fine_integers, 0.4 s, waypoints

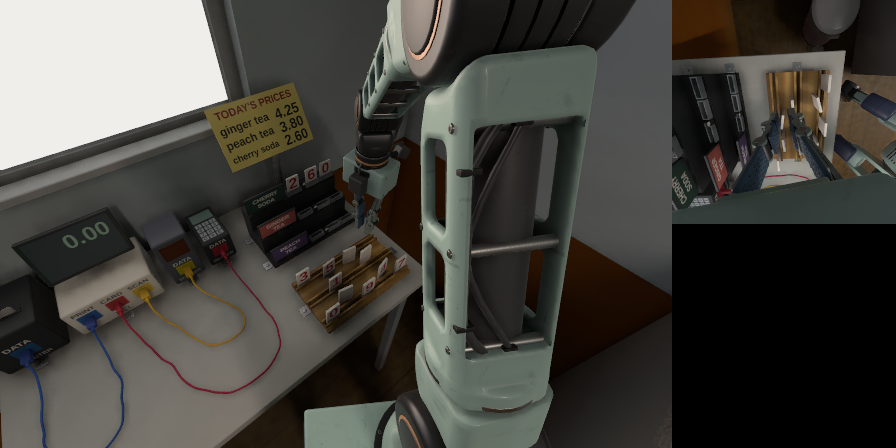R 474 17 132, 2 0 -100, -70 -71 -1, 16. Base. Head -5 48. Camera -2 128 665, 67 -6 -74, -9 -100 0
47421,1717,13176,-28989,11934,-261,1599,0,0,0,-904,8389

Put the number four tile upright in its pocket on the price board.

41242,-2184,9636,-29366,11186,-104,1600,-19,17,-1,-899,8386
